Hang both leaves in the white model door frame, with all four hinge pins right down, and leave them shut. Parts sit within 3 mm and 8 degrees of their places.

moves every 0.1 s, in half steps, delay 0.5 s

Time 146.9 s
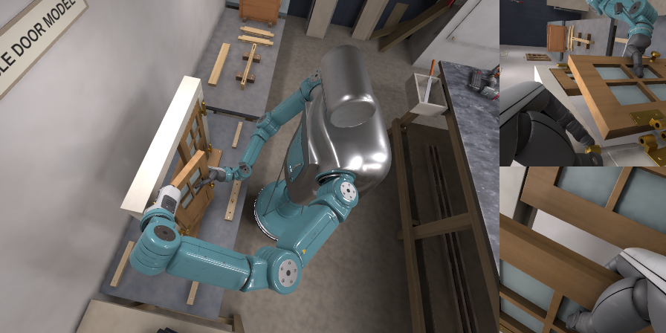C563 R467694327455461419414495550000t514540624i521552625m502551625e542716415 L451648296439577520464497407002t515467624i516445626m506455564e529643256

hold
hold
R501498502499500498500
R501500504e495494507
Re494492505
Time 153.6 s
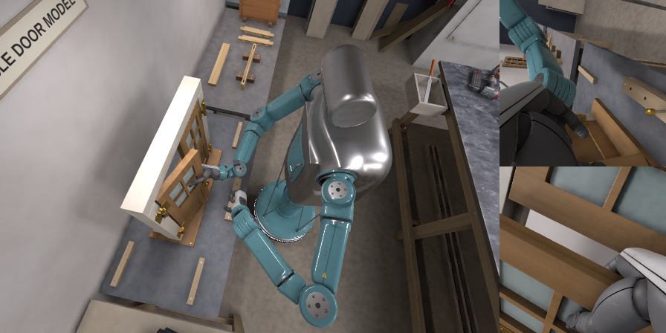C563 R462694329455462419413495550000t514540624i521552625m502551625e534708418 L499725322444581518469500405020t515478624i515429625m507457574e557666236

L501528502
hold
hold
L502500499
hold
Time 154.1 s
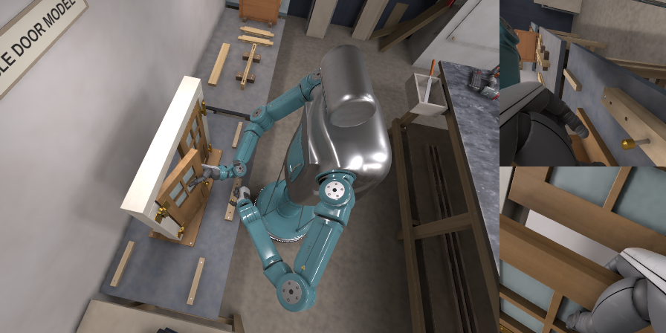C563 R462694329455462419413495550000t514540624i521552625m502551625e534708418 L503745333444581518469500405020t515478624i515429625m507457574e549677242

L502506499t500496500i500504500
L500518500
L500528500t500496500i500504500
L500530500t500496500i500504500
L500526500501500502500i500504500
L503522500t500496500i500504500
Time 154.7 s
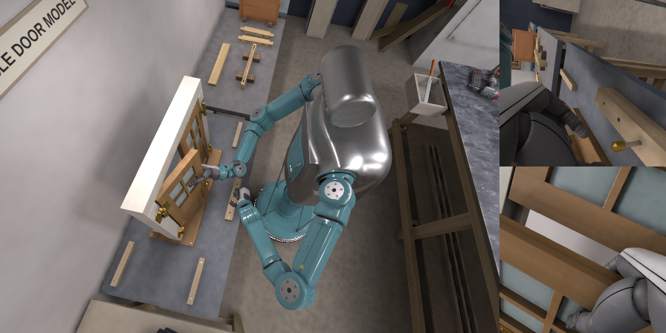C563 R462694329455462419413495550000t514540624i521552625m502551625e534708418 L503746333444581518469500405019t515477624i515430625m507457574e549678242

L503516500t500496500i500504500
Li500504500
L500502500t500496500i500504500
Lt500496500i501504500
Lt500496500i501504500
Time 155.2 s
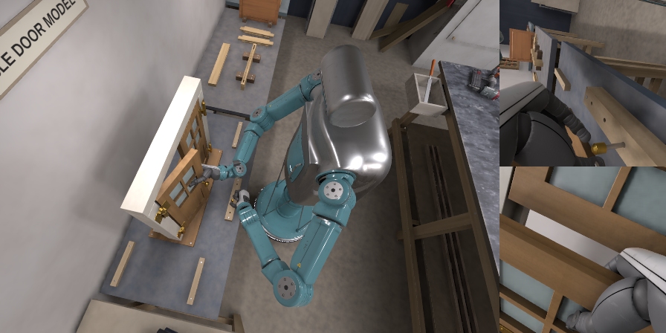C563 R462694329455462419413495550000t514540624i521552625m502551625e534708418 L502754332444581519469501405010t515471624i515436625m507457574e548681244

Lt500496500i501505500
Lt500498499i500503499
Lt501494498i501506498m500500497
Li501506497
L501490502t501492498i501507498m500500497
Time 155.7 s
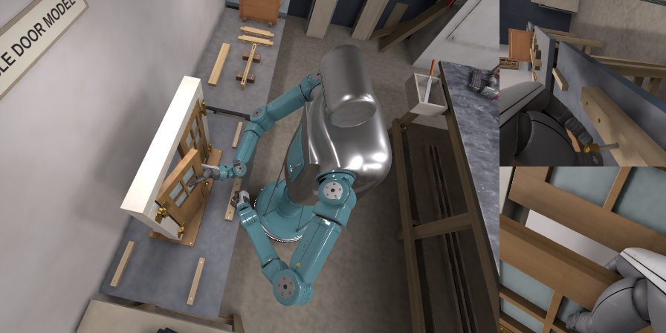C563 R462694329455462419413495550000t514540624i521552625m502551625e534708418 L502755332444581519469501405002t515466624i516441626m507457574e548682244

L501474502t500492498m500500497
L500460500m500500497
L502454499m500500497
L500444497
L499430493t501493498m500500497
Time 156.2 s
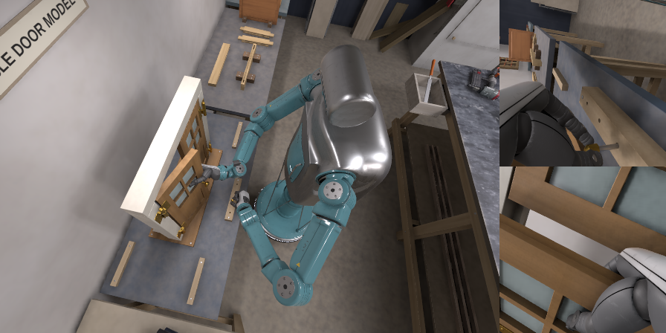C563 R462694329455462419413495550000t514540624i521552625m502551625e534708418 L502754332444581519469501405001t516465624i516443625m507457571e548682244

L489422481
L472424463498502501500
L452440449500502503500m500499498
L436464436501502504500
L427478431503502503500
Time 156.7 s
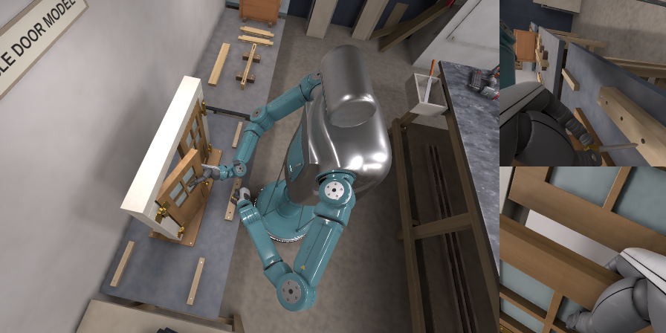C563 R462694329455462419413495550000t514540624i521552625m502551625e534708418 L502740332444581519469501405000t515465624i516442626m507456567e550675241

L425482429503504503500
L425482429501504504500
L425484429501502504500
L427484431501502504500
L424484431501502504500e470502514
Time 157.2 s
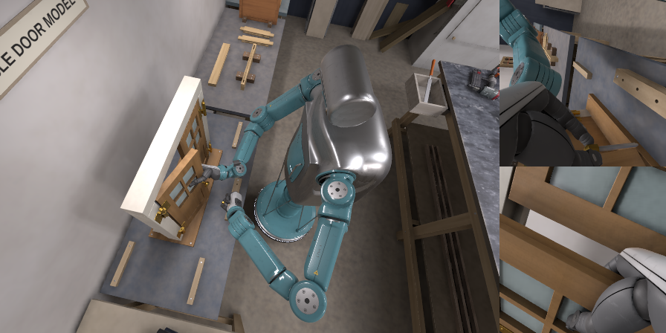C563 R462694329455462419413495550000t514540624i521552625m502551625e534708418 L489727317442579520468500405001t515465624i516442626m507455564e555667237

L420488447500502503500e455504524
L416498474e440512537
L425506497498500501500
L443506506
L468504506
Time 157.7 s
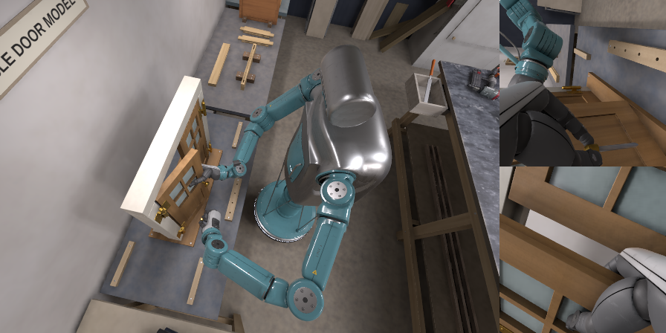C563 R462694329455462419413495550000t514540624i521552625m502551625e534708418 L469723298441577523465501406001t515465624i516442626m507455564e550668240

L487502503
hold
hold
hold
L502504499503500500500
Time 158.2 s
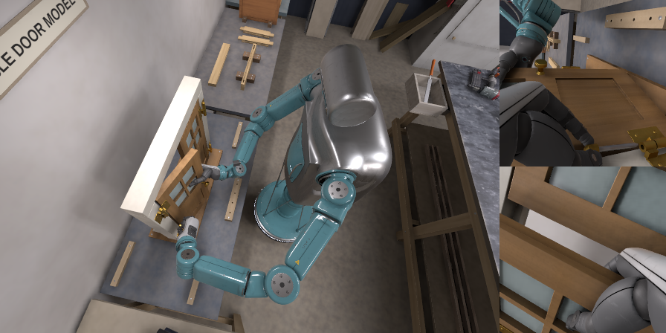C563 R461694329455462419413495550000t514540624i521552625m502551625e534708418 L452723296440577523464500407001t515465624i516442626m507455564e537672248

L500508497504500499500
L502510499504500499500
L502508499503500497500
L502508499
L500508500
hold
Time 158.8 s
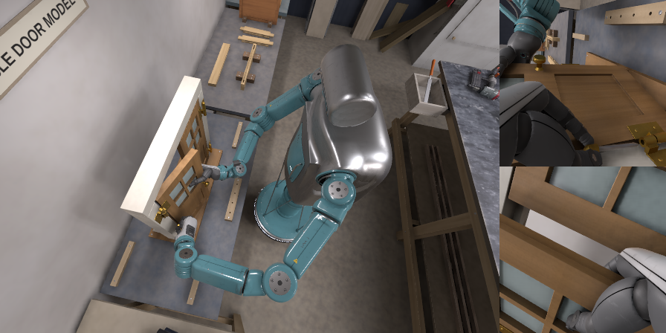C563 R462694329455462419413495550000t514540624i521552625m502551625e534708418 L451724296440577524464501407001t515465624i516442626m507455564e536673249

hold
hold
Lt503493498
L500500500
L500506500500502497500
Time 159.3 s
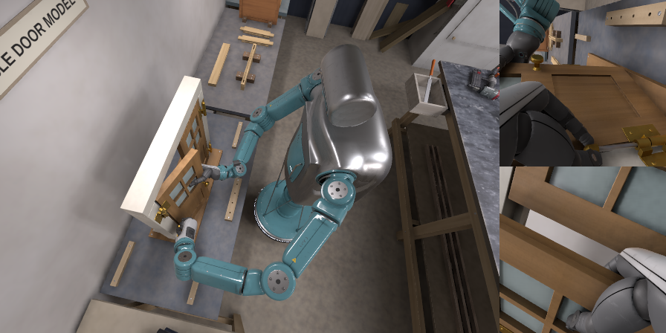C563 R462694329455462419413495550000t514540624i521552625m502551625e534708418 L451726295441577525464503407001t515465624i516442626m507455564e536674250

L498510501498502494500
L497514503496502493500
L496514501499500493500t500493498
L498518501
L500520500499500498500
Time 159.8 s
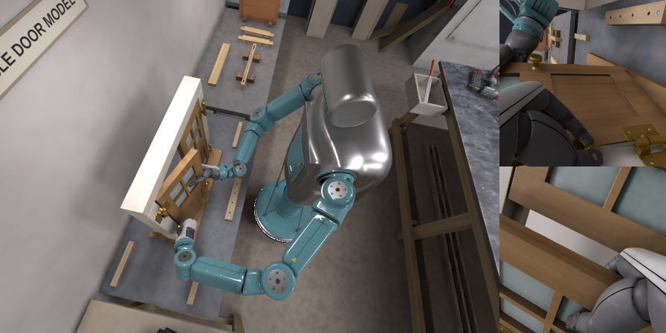C563 R462694329455462419413495550000t514540624i521552625m502551625e534708418 L451727295442577525464504407001t517465624i516443626m507455564e535674250

L501526502
L501530502
L500532500
L500528500
R509494498498506501500e501500494 L501522502
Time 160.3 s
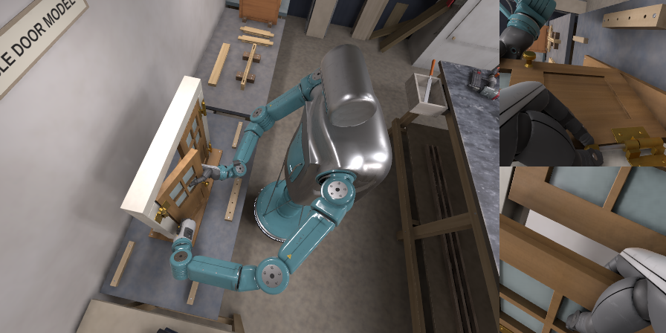C563 R462694329455462419413495550000t514540624i521552625m502551625e534708418 L451732296446580525463504407001t517465624i516443626m507455564e533676253

R516496494498512501500e501500486 L501514502e497500503
R519496492498514501500e505500481 L502506499
R516496492498514501500e506498482
R510496494e503500487
Re502500496
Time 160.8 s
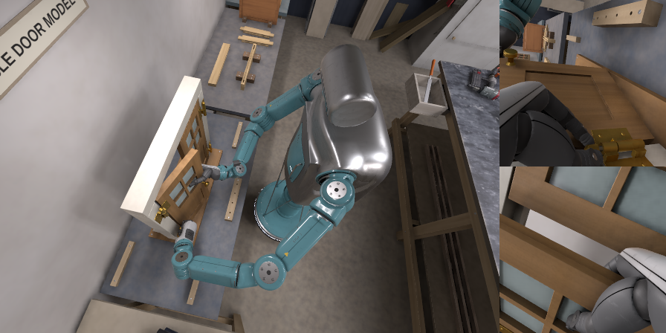C563 R462694329454462420414495551000t514540624i521552625m502551625e534708417 L450739296446580525463504407001t516465624i516443626m507455564e532680256

hold
hold
R500500500500500500500t506528487i498482491m502490495 Lt501495499i501505498
Rt502510497i499494498m501497499 Lt500498500i500502500
Rt500499500i500501500m500501500 Lt500501500i500499500
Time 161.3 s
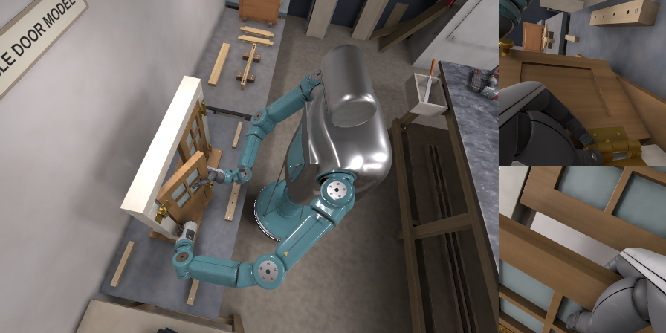C563 R465694328447462424419495559000t514540624i521552625m502551625e535708414 L451740296446580525463504407000t516464624i516443626m507455564e531679256

Rt500499500i500501500m500501500 Lt500501500i500499500
R502498499t500499499i500502499m500502499 Lt500502500i500498500
Rt501499500i500502500m500502500 Lt500503500i499498500
Rt501495500i500506500m500507500 Lt500506500i499494500m500500502
Rt501488500i500511500m501512500 Lt500507500m500502504
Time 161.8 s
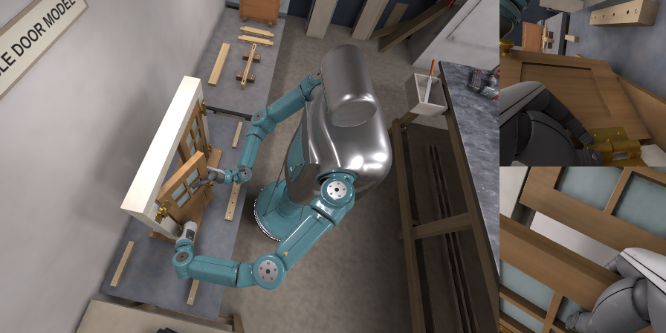C563 R465694328447462424419495559000t514538624i521553625m502552626e535708414 L451740296446580525463504407002t516465624i516442626m507455564e531679256

Rt501483500i500515500m501515500 Lt500504500m500502505
Rt501488500i500512500m501512500 Lt500501500m500502504
Rt500495500m501507500 Lm500501504
Ri500503500m501503500
hold
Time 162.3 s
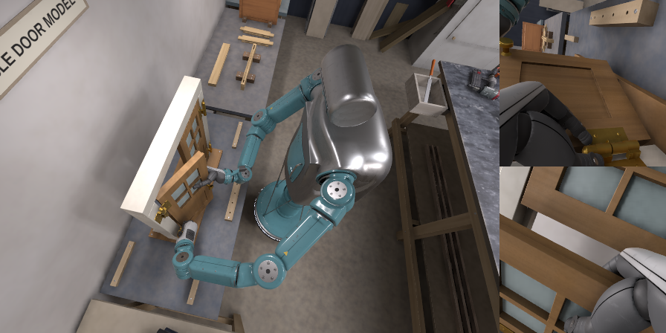C563 R465693328447462424419495559013t514532624i521560625m502560625e535708414 L451740296446580525463504407010t515471624i515436626m507456566e531679256

Li500499499m499499502
hold
R498500501e493494501 L500498500500506500500
R500500503e490490506 L502496499500512500500m500499502
R505500512505496496500 L516488494500510500500i500500501
R515498524508490494500 L532478494501506502500
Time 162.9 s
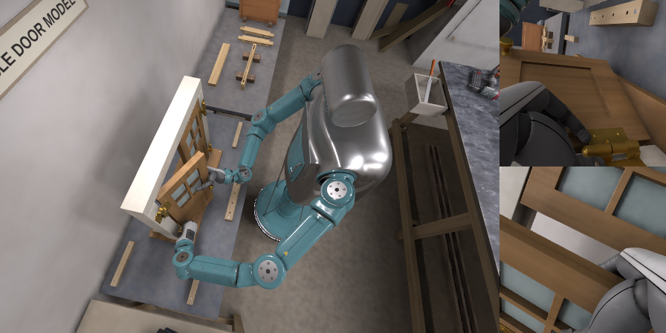C563 R465694328447462424419495559036t515521624i521572625m504572625e535708414 L451740296446580525463504407011t515472624i515435625m507458572e531679256

R528496539509484492500 L543474508501506504500
R535498549511482491500 L544474528502510506500
R536500556509482495500 L541480546504512507500
R536498556506482501500e505488590 L537484557503514510500
R538496555504482502500 L534486563505514512500
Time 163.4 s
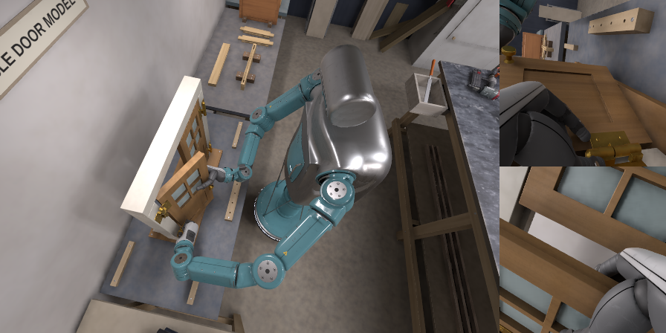C563 R466694330449466421417495556036t515521624i521572625m504572625e533708419 L454738295447580528457504410012t515472624i515434626m506457574e533678254

R537488557503484503500 L531486562505514512500
R540478560 L525488558503512510500
R540466560500496503500 L512490552502508509500e493496504
R533468548 L496494539501502504500
R523476533 L482498525501496502500
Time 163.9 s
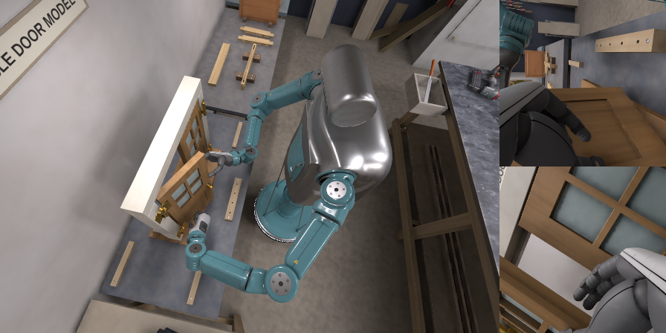C563 R477693344461473412409495541036t515521624i521572625m504572625e534706443 L464732308444575536448502415012t515472624i516434626m506457574e540676248

R511488517 L477500516500490500500
L477500514500486500500
L480500514500482500500
L482500513501480502500
L483500511501480502500
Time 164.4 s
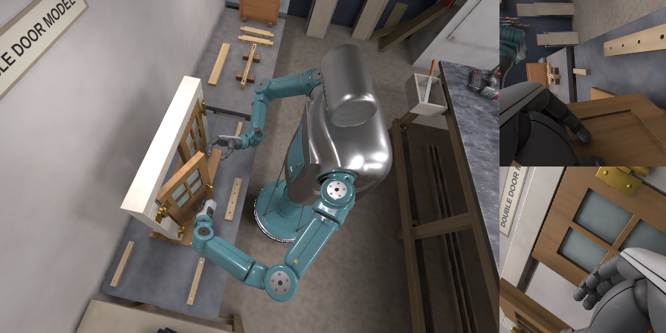C563 R486687358466473410407493537036t515521624i521572625m504572625e539703460 L466730320441571539444500417012t515472624i516434626m506457574e538676249

R500500500 L484500508500480500500
L484500508500482500500
L482500507500482500500
L487500506500484500500
L487498506500486500500
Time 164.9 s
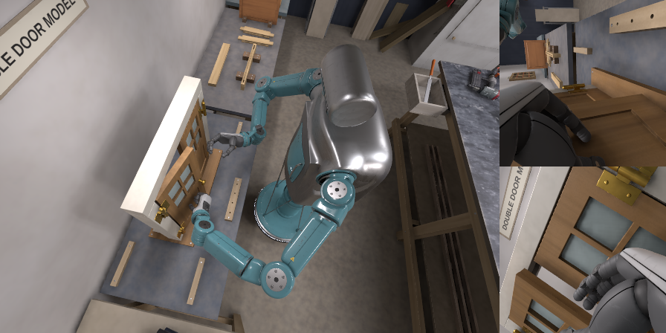C563 R486686358466473410407493537036t515521624i521572625m504572625e539703461 L460730323435570530458500409012t516472624i516434626m506457574e536676250

L488500505500488500500
L490500503500490500500t499500500
L491500502500490500500e493488504
L491500502500492500500e493486504
L494498502500494500500
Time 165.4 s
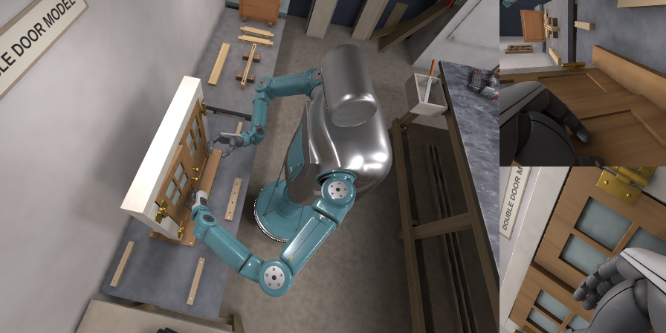C563 R486686358466473410407493537036t515521624i521572625m504572625e539703461 L456730324432571519473500404012t516472624i516434626m506457574e534675251

hold
hold
Li499500500
Lt498500500
hold
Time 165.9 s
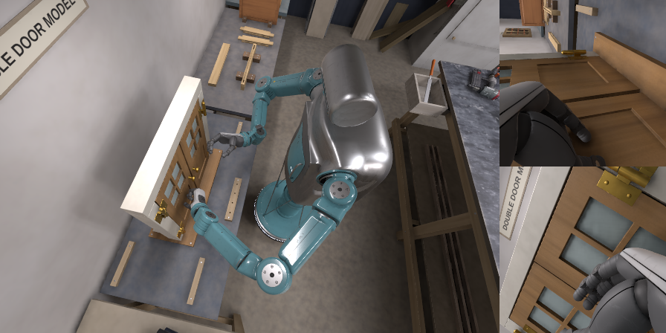C563 R486686358466473410407493537036t515521624i521572625m504572625e539703461 L454730324431571514481500402011t516472624i516434626m506457574e533672252

Li499500499
R497502500
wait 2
Lt498499499i499499500
Lt499495499i500503500m500500498
R501500504t500494500i500506500m500506500 L506500498t499497499i500501500
R506500508t500489500i500511500m500511500 L524500491500502500500t499506501i500493501m500500499
R510500509t500484500i500515500m500515500 L540498480499504498500t500517501i500484501m500500501
R515500511i500511500m500511500 L546492464499506496500t500518500i500483500
R513500513e503494513 L543490451498508491500
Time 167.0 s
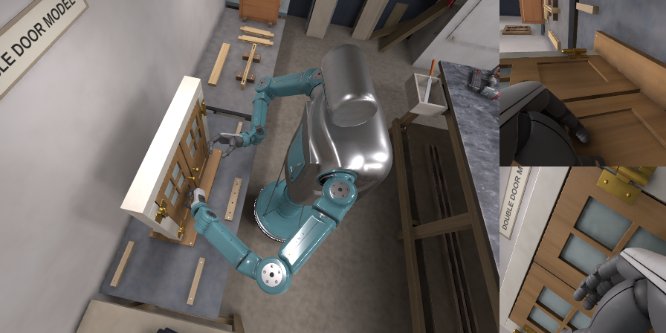C563 R486686358466473410407493537036t515521624i521572625m504572625e539703460 L454730324431571513481500402011t516471624i515435625m506456574e533672252

R512500511 L538488445498508488500t500506500
R512498511i500501500 L535486442497508487500
R512500511 L535484439497508487500
R512500511 L534486443497508490500
R512500511 L528488453497508490500
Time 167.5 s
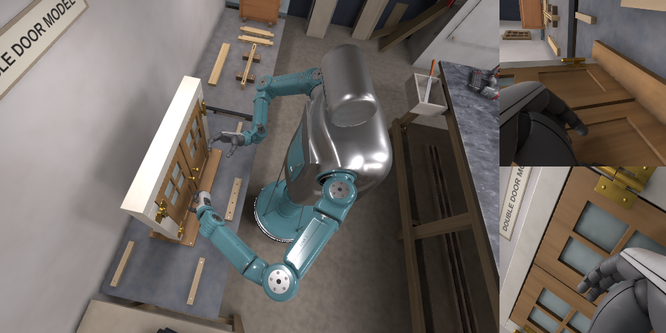C563 R488686361466473410407493537067t515506624i521588625m504588625e541703463 L462729319433572515478500402032t515485624i515420625m506456574e541670245

R509500511 L518492469
L507496486
hold
hold
hold
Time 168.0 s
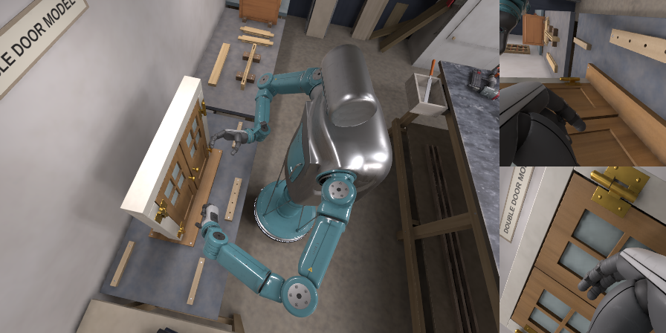C563 R491686364466473410407493537070t515504624i521589625m504589625e543702466 L472726304442579518471500404037t515489625i515418625m506456574e551667239

hold
hold
hold
hold
hold
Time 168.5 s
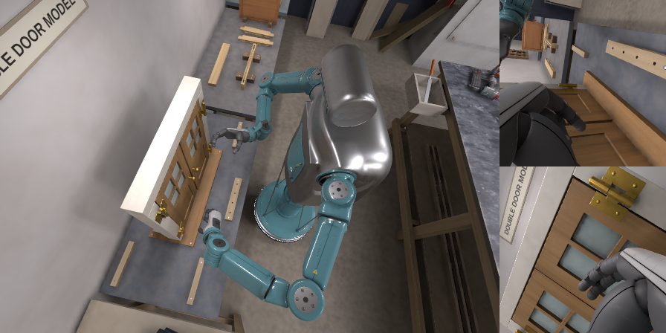C563 R492686365466473410407493537070t515504624i521589625m504589625e543702467 L474725301444581518469500405037t515489625i515418625m506456574e552667239

hold
hold
hold
hold
hold
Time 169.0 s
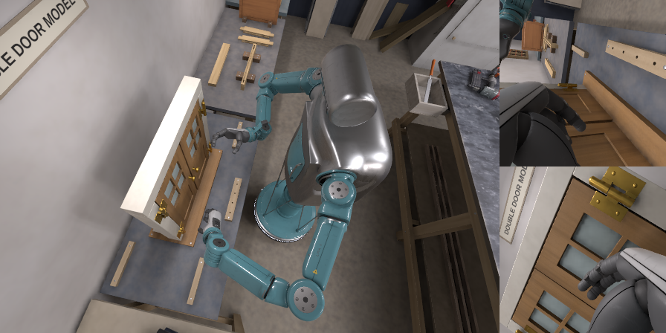C563 R492686365466473410407493537070t515504624i521589625m504589625e543702467 L474725301444581518470500405037t515489625i515418625m506456574e552667239

done
